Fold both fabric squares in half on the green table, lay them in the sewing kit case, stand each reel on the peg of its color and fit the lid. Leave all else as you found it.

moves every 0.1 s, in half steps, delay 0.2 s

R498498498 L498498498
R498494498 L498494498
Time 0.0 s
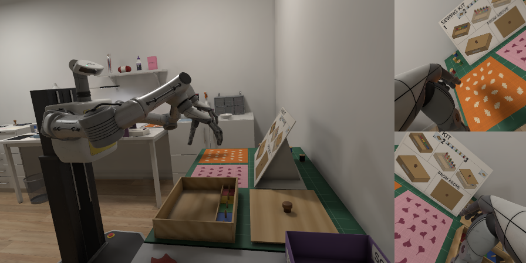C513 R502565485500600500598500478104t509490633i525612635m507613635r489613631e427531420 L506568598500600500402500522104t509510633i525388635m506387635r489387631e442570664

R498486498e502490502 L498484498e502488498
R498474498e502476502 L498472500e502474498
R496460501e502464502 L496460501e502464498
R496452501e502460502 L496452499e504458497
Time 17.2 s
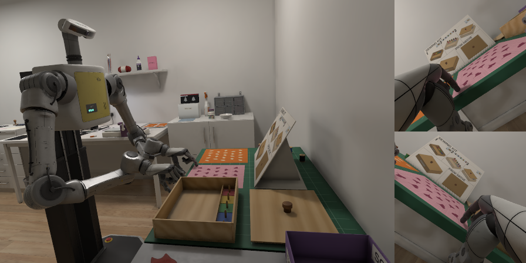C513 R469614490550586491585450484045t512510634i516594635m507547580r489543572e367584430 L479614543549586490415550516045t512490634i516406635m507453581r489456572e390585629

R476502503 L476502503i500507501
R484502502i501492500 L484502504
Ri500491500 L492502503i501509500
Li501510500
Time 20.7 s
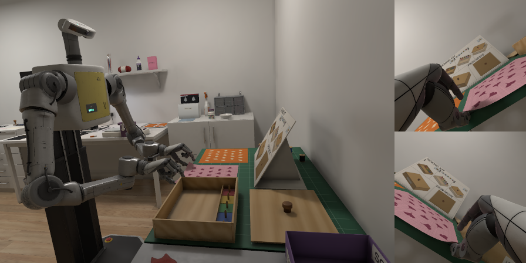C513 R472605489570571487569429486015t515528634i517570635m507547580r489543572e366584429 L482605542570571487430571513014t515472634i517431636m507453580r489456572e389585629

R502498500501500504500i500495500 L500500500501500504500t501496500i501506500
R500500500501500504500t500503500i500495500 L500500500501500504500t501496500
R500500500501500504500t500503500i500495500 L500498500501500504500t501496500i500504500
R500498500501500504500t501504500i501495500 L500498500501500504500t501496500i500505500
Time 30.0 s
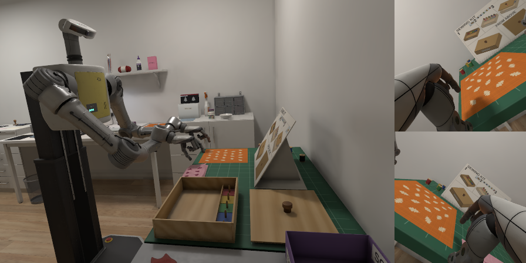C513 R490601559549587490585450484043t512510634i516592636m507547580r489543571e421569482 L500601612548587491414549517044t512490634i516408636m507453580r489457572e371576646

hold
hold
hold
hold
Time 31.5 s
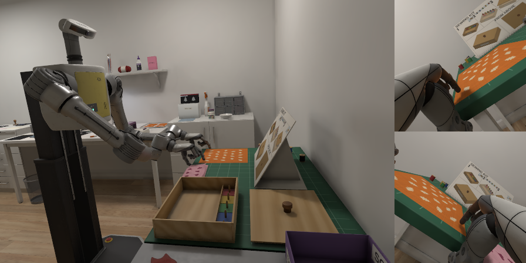C513 R490613559549586490585450484042t512511634i516591635m507547581r489543572e425565483 L500613612550586490415550516044t512490634i516408636m507453580r489457572e369581640

R500504498 Li500501500
Li500502500
Ri501498501
R498502498 L498502500i501503500
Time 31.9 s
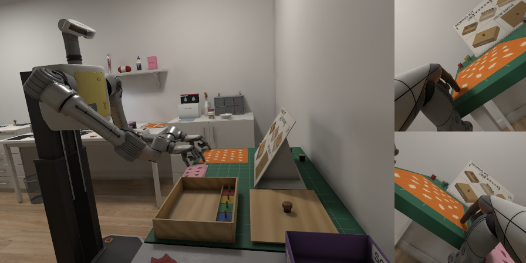C513 R490614559550586490585449484043t512510634i516593635m507547581r489543572e426564484 L500614612550586490415551516044t512490634i516406635m507453580r489457572e369581639

R490502499i501498501 L490502501
R484504502i501497500 L482502502i501504500
R478502503 L476500503
R474500503i501493500 L474500503i500507500
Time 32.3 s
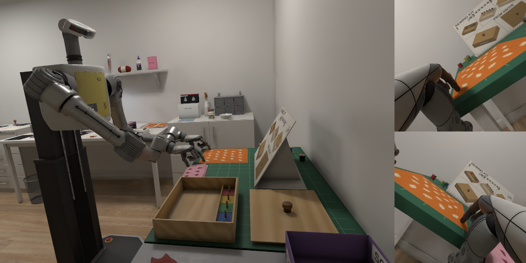C513 R489614559550586490585449484045t512510634i516596635m507547581r489543572e425565484 L499614612550586490415551516045t512490634i516404635m507453580r489457572e367581639

R472500504i500492500 L472500504i500508500
R472500504i500492500 L474500505i500508500
R474500503i500491500 L474500505i500508500
R474500503 L474500503i501508501
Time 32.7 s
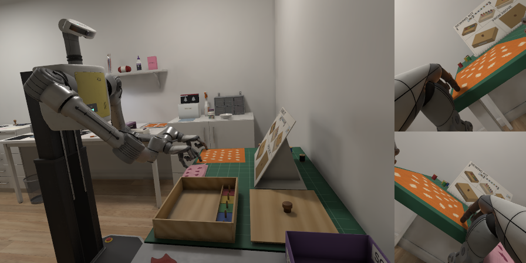C513 R484614560550586490585450484044t512510634i516595635m507547581r489543572e423566484 L494614613550586490415551516045t512490634i516406635m507453580r489457572e362580639

R474500505i500491501e496504502 L474500503i501509501
R476500503i501490501e497502504 L476502503
R484500502e496502502 L484502502i500510500
Ri501489500e496502502
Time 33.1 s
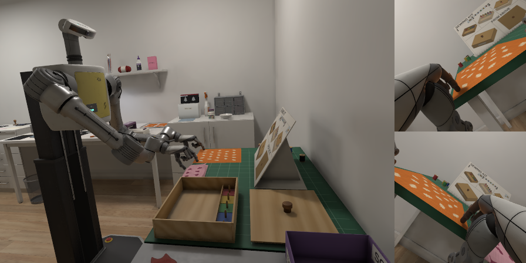C513 R479614561550586490585449484044t512510634i516594636m507547581r489543572e422567484 L489614614550586490415551516045t512490634i516405636m507453580r489457572e358579640

Li501511500
Ri501488500 Li501511500
Ri500497500 L496500501i501504500
R498494500500500500500t500499500i500499500 L498494500500500500500t500501500i501502500
R502486500499500496500t500506500i500493500m500500498r500500498 L502488500499500496500t500494500i501508500m500500499r500500498
R510486497498500488500t500506500m500500497r500500497 L510486497498500488500t500492500i500509500m500500498r500500497
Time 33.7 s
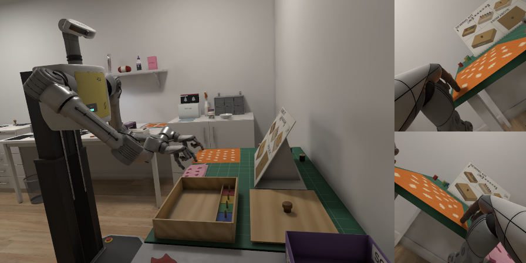C513 R479614561550586490585449484044t512510634i516594636m507547581r489543572e422567484 L489614614550586490416551516044t512490634i517407635m507453580r489457572e357579640

R517492494498500482500t500508500i500493500m500500497 L517490494498500482500t500490500i500509500m500500497r500500497
R519496494497500478500t500498500i500500499m500500502r500500502 L521496493496500480500t499502500i499500500m500500501r500500501
R519498494495500478500t500499500i500498500 L522498495495500478500t500502500i500501500
R522498495495500478500t500501500i500495500m500500502r500500502 L522498495497500476500t500499500i499502500r500500502
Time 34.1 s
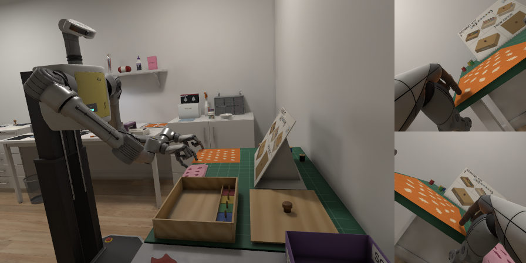C513 R482612561559580489578440485034t513516634i516586635m507547578r489543570e422567485 L493612613559580488422560515032t513482634i517416636m507453578r489457569e357582634

R520496496497500480500t501504500i500495500e489508511 L519496494497500478500t501497500i500505500
R509490495498500488500i500495500e488510503 L509490495t501496500i500504500
R498486496t501504500i500495500 L500486498498500496500t501496500i500504500
R494484499i500495500 L494482501t501496500i500504500
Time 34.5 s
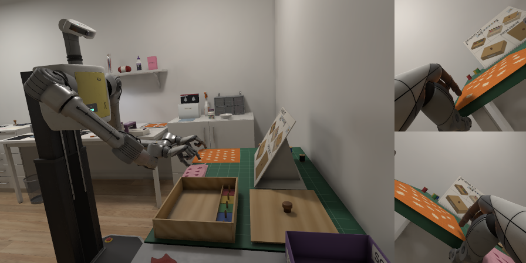C513 R487611560569571487570430486030t513518634i516582635m507547580r489543572e421568487 L497611613569571487431571514030t513482634i516420636m507453580r489457571e359586627

R494484501t501504500i500495500 L494482501t501496500i500505500
R496482501t501504500i500496500 L494482499t501496500i500504500
R496482499t501504500i500495500 L494482499t501496500i500504500
R496484499t501504500 L496484499t501496500i500504500
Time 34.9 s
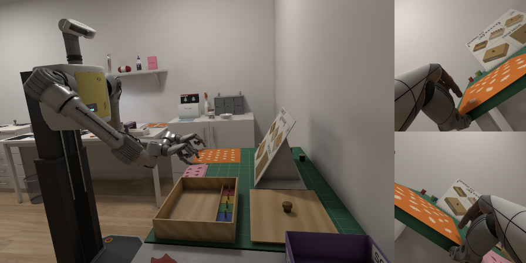C513 R486608560569571487570430487023t514522634i516576635m507547580r489543572e422567486 L496608613570570486431571513022t514477634i516425636m507453580r489457571e358585628

R496486499t501504500i500495500 L498486498t501496500i500505500
R498490498500500498500t501504500i500495500 L498490498t501496500i500506500
R500494498t501504500i500495500 L500492500t501496500i500506500
R500496500500500502500t501504500i500495500 L500494500502500502500t501496500i501506500
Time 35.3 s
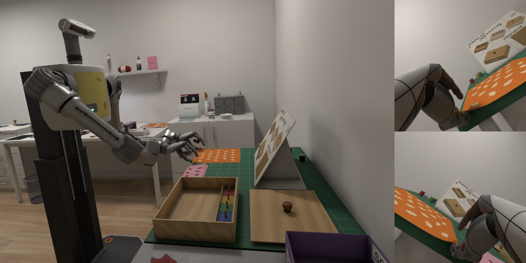C513 R486605560569571487569429487015t515527634i517570636m507547580r489543572e422567485 L496605613570570486431571513015t515472634i517430636m507453580r489457571e358584629

R502496500501500504500t501504500i501495500 L502496498t501496500i501506500
R502498498501500504500t501504500i501494500 L501498496501500504500t501496500i501506500
R500500498502500504500t501504500i501494500 L500500498501500504500t501496500i500506500
R500500498502500504500t501504500i500494500 L500498498501500504500t501496500i500506500
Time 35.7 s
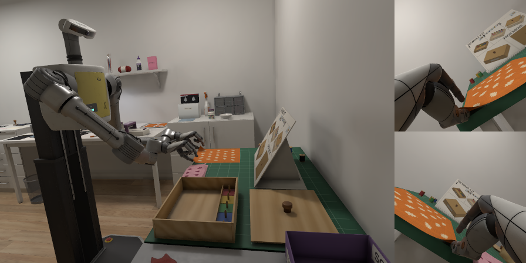C513 R486605560568572487571431487007t515532634i517564636m507547580r489543572e423567485 L497605613568572487429570514006t516467634i518438636m507453580r489457571e359584631

R500498498501500504500t501504500i500494500 L500498498501500504500t501496500i501506499
R498496498501500504500t501504500i501494499 L500496498501500506500t501496500i501507498
R498496498501500506500t501504500i501494498 L498496500503500506500t501496500i501505498
R498496498t501504500i501495498 L496494501502500504500t501496500
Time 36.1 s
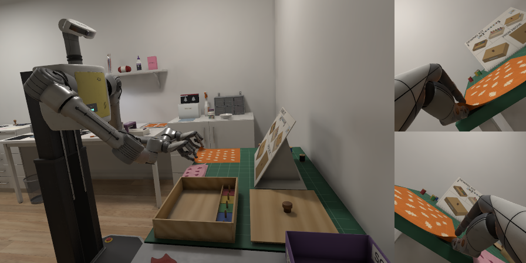C513 R487605560566574487573433486000t516537634i518556636m507547580r489543572e423567484 L497605613566574487427567514000t516462634i518446635m507453580r489457571e360583632

R496490499503500506500t501504500 L496490499501500504500t501495500i500501500
R494474499503500510500t501505500i500499500e513490492 L496474499501500510500t501495500
R494460499504500516500t501505500e519484490 L494460499504500516500t501494500
R494454501502500518500t501506500e525476491 L492452499504500518500t501493499i500503499
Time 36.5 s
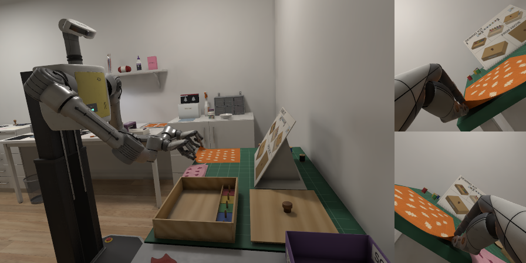C513 R486603560562578489577437485000t517540635i518554635m507547580r489543572e424566483 L496603613562578488424563515000t517460635i518445635m507453580r489457571e360582636

R494456501502500516500t501507499i500497499e530470494 L492456499504500518500t501492499
R494472499501500510500t501508499e522478497 L494472501t501491499i500503499
Rt501510498e508490499 L498488498501500504500t502479492i503518493m500500498r500500498
Rt503522491i504481492m500500498r500500498 L498498498t505465483i507533483m500500496r500500497
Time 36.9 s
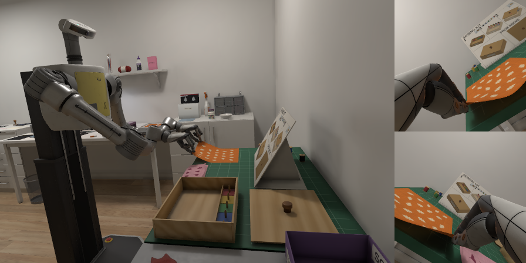C513 R485595560552585490583447484000t517543635i518556636m507547580r489543572e429561481 L495595613553584490417554516000t517457636i518443636m507453580r489457571e364576646

Rt505536482i507466482m500500496r500500497 L498498498t506458476i508542474r500500497
Rt506543476i509460476r500500497 Lt506459476m500500497r500500497
Rt506541477m500500497r500500497 Lt506459477m500500497r500500497
R494498501t505540477m500500497r500500497 L494498499t505459477m500500497r500500497
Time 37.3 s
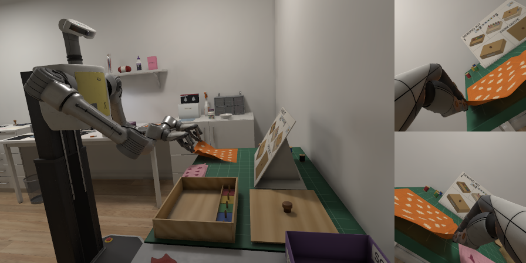C513 R484595560552585490583447484000t518546635i518554635m507547577r489543569e429561481 L495595613552585490417553516000t518454635i518445636m507453576r489457567e364575647

R474496503501500504500t505540477m500500497r500500497 L474496503501500504500t506459477m500500497r500499497
R455496508503500508500t505540477m500500497r500500497 L455494508501500508500t506459477m500500497r500499497
R441494511503500510500t506540477m500500497r500501497 L443492509503500508500t506459477m500500497r500499497
R437494512501500510500t506540477m500500497r500501497e486514514 L439494510503500510500t506459477m500500497
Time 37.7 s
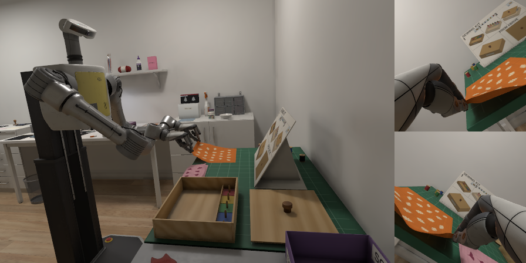C513 R480595561550586491585449484000t518546635i518555635m507547573r489543565e428562482 L490595614550586490415551516000t518454635i518445636m507452572r489456563e360573649

R437494512501500510500t506540477m500500497r500501497e488512516 L437494512501502510500t506459477m500499497r500499498
R439496512501500510500t506540477m500501497r500501498e484514516 L439496512501500510500t506459477
R437496512501502510500t506540477e478516517 L439496512502500512500t506459477r500498499
R439494510501502510500t506540477r500502499e478516519 L439494510502500512500t506459477
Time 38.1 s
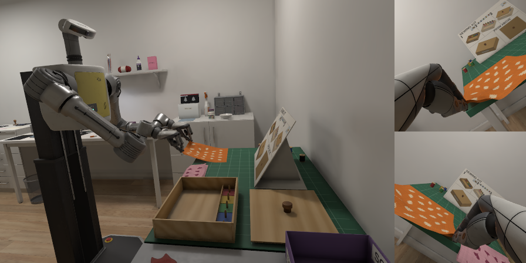C513 R466594564543590492588456483000t518546635i518555636m507547569r489545561e424566484 L477594617544589492412545517000t518454635i518445636m507452568r489455561e350567653

R443494509501500510500t506540477m500501499 L443494509503500510500t506459477
R455496508501500508500t506540477 L455496508503500508500t506459477
R472498504t506540477 L474496503t506459477
Rt506540477 Lt506459477
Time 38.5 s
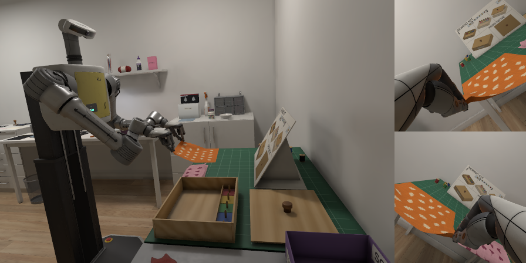C513 R455593566537592493591462482000t518546635i518555636m507549568r489547560e420569487 L465594619538592493409538517000t518454635i518445636m507451568r489453560e341559657

Rt506540477 Lt506459477i509540475
Rt506540477 Lt506459477
Rt506540477 Lt506459477
Rt506540477 Lt506459477
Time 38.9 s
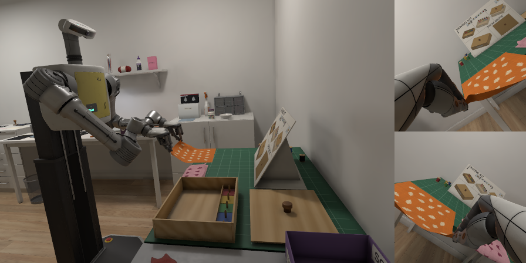C513 R454594566537593493591462482000t518546635i518555636m507549568r489547560e419570488 L464594619537593493409538517000t518454635i518445636m507451568r489453560e340558657

Rt506540477 Lt506459477
Rt506540477 Lt506459477
Rt506540477 Lt506459477
R510490497501500504500t506540477 L510492497501500504500t506459477
R531474492503500512500t506540477e529476492 L529478492501500510500t506459477
R553462489504500518500t506540477e559448485 L551466488502500518500t506459477
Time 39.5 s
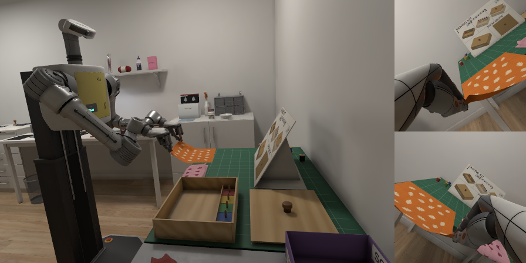C513 R454593566536593493591463482000t518546635i518555636m507549568r489547560e419569488 L465593619536593493409537517000t518454635i518445636m507451568r489453560e342558658

R569456485505500522500t506540477e576424478 L565460486505500524500t506459477
R578458482505498526500t506540477e579412472 L573462485505502526500t506459477
R582464482505498528500t506540477e567420469 L576468482505502528500t506459477
R584476479506500530500t506540478e543444476 L580478482508500529500t506459477
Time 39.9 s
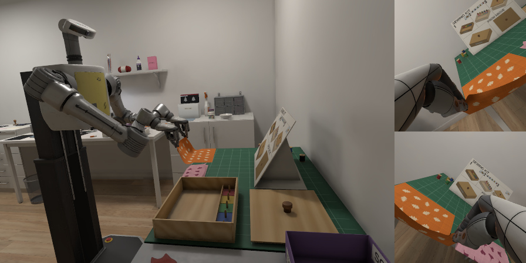C513 R468585564521598496596479482000t518546635i518555636m507549568r489547560e434555483 L477587617521598495404522519000t518454635i518445636m507451568r489453560e367553669

R586490479508500529500t506540478e524466483 L582490482508500529500t506459477
R584506481508500529500t506540478e515476490 L580502482506500530500t506459477
R580518482508500529500t506540477e512480500 L574514483506500530500t506459477
R572530483508500529500t506540477e511482507 L567524486506500530500t506459477
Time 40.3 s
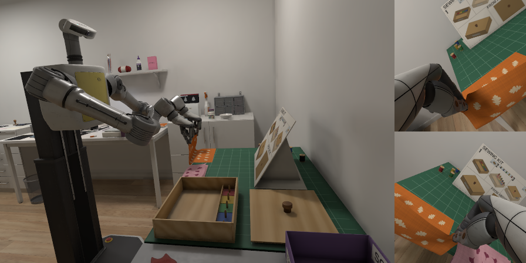C513 R486584560498600500598502481000t518546635i518555636m507549568r489547560e441546479 L494585613499600500402499519000t518454635i518444636m507451568r489453560e399545671

R564540484506500530500t506540478 L561532486506500530500t506459477
R553544487505500526500t506540478e509480521 L551536488505500526500t506459477
R539544489505500522500t506540477e510474519 L539538489505500522500t506459477
R531544490504500518500t506540477e510472517 L529538490504500518500t506459477
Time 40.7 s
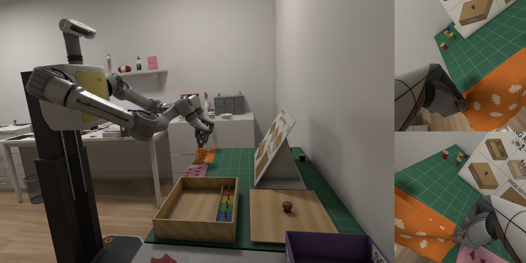C513 R499591558476597504595524482000t518546635i518555636m507549568r489547560e443541482 L507592611477597504405476519000t518454635i518444636m507451568r489453560e420544662

R525546491504500516500t506540477e511472523 L523538491504500516500t506459477
R521544493504500516500t506540478i509460476e508474531 L519540494504500516500t506459477
R519542494504500516500t506540478e503476536 L518538496504500516500t506459477
R513530494503500510500t506539477e502482532 L511528495503500512500t506459477
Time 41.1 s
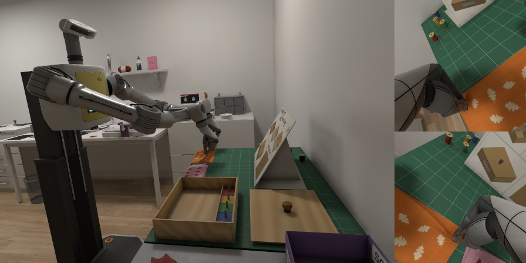C513 R505601557463593507591538483000t518546634i518556636m507549568r489547560e445535486 L513601610464593506409463518000t518454635i518444636m507451568r489453560e430546654

R505512495t505539477e502490518 Lt506459477
R498500496t505539477 L498498498t506459477
Rt505539477 L496496501t506459477
Rt505539477 Lt506459477
